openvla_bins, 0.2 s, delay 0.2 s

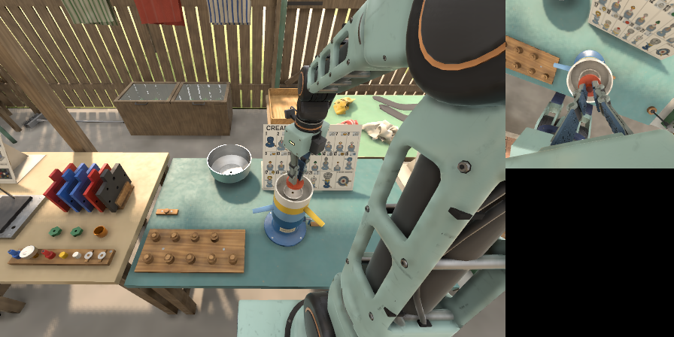R 130 22 621, 0 68 73, 79 -45 42, 14. Base. Camera 766, 0 -69 -73

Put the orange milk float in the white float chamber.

128 131 131 128 128 128 0 128 128 128
